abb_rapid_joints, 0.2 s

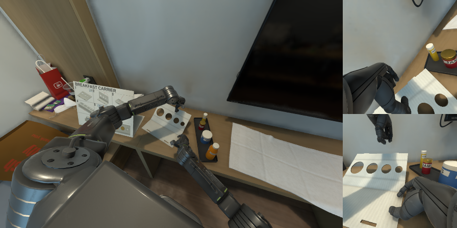R joints 25 -1 -70 76 -19 -47 113, 458 186 12, 16 67 -73, 98 -21 1, 16, tips 17 19 104, 15 60 105, 5 37 61, -8 34 54, -18 33 49. L joints 47 44 -53 91 40 -61 35, 606 239 132, 3 0 -100, -100 9 -3, 25, tips 13 -10 91, 15 -58 88, 5 -37 63, -8 -34 56, -18 -33 50. Torso joints 738. Base. Camera 118 37 657, 59 32 -74, 48 -88 0
T_ROB_R: MoveAbsJ [25.5,-0.5,-70.3,76.4,-19.2,-46.8,112.8], vmax, fine, tool0;
T_ROB_R: g_MoveTo 16.3;
T_ROB_R: Set_thumb [17.0,19.2,104.3];
T_ROB_R: Set_index [15.2,59.5,104.8];
T_ROB_R: Set_middle [5.4,36.7,60.8];
T_ROB_R: Set_ring [-8.5,33.8,54.3];
T_ROB_R: Set_little [-17.6,33.0,48.7];
T_ROB_L: MoveAbsJ [46.9,44.5,-52.8,90.7,39.8,-61.0,34.8], vmax, fine, tool0;
T_ROB_L: g_MoveTo 25.1;
T_ROB_L: Set_thumb [13.0,-10.1,90.7];
T_ROB_L: Set_index [14.6,-58.3,87.7];
T_ROB_L: Set_middle [4.6,-37.3,63.4];
T_ROB_L: Set_ring [-8.3,-34.0,55.6];
T_ROB_L: Set_little [-18.1,-32.7,50.3];
Set_torso [737.8];
Set_base [0.0,0.0,0.0];

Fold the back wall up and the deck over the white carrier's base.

T_ROB_R: MoveAbsJ [25.5,-1.5,-70.5,73.7,-18.9,-46.0,113.1], vmax, fine, tool0;
T_ROB_R: g_MoveTo 15.6;
T_ROB_R: Set_thumb [12.1,20.2,104.3];
T_ROB_R: Set_index [12.5,59.8,105.2];
T_ROB_R: Set_middle [5.4,36.7,60.7];
T_ROB_R: Set_ring [-8.5,33.8,54.7];
T_ROB_R: Set_little [-17.3,33.1,48.6];
T_ROB_L: MoveAbsJ [52.5,39.1,-52.3,76.6,42.3,-55.8,26.4], vmax, fine, tool0;
T_ROB_L: g_MoveTo 28.7;
T_ROB_L: Set_thumb [13.0,-10.2,90.9];
T_ROB_L: Set_index [12.6,-67.3,90.7];
T_ROB_L: Set_middle [5.6,-36.9,63.0];
T_ROB_L: Set_ring [-8.3,-34.3,55.6];
T_ROB_L: Set_little [-17.8,-33.4,50.4];
Set_torso [736.8];
Set_base [0.0,0.1,0.0];
